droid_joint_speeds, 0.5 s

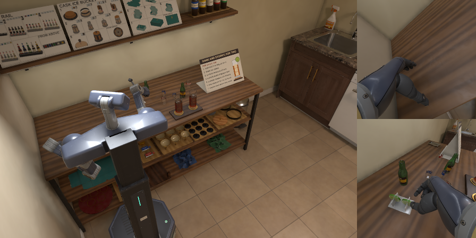R joints 14 49 -5 74 -21 -83 74, 667 -379 104, 49 11 -87, 22 -98 0, 8, tips 15 30 125, 16 63 125, 6 43 74, -10 40 66, -21 39 59. L joints -5 21 45 128 13 -115 -35, 379 312 63, 0 -4 -100, -100 4 -1, 96, tips 15 12 123, 21 -106 124, 4 -106 125, -13 -107 122, -28 -104 102. Torso joints 552. Base. Camera -966 129 1328, 66 -34 -67, -48 -88 -3

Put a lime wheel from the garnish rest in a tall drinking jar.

[-0.03, -0.02, -0.01, -0.19, -0.03, 0.18, 0.11, 0.91, 0.000, 0.000, 0.000, 0.000, 0.000, 0.000, 0.000, 0.000, 0.000, 0.000, 0.000, 0.000, 0.000, 0.000, 0.000, 0.00, 0.00, 0.00, 0.00, 0.00, 0.00, 0.00, 0.00, 0.000, 0.000, 0.000, 0.000, 0.000, 0.000, 0.000, 0.000, 0.000, 0.000, 0.000, 0.000, 0.000, 0.000, 0.000, 0.000, 0.000, 0.000, 0.000]
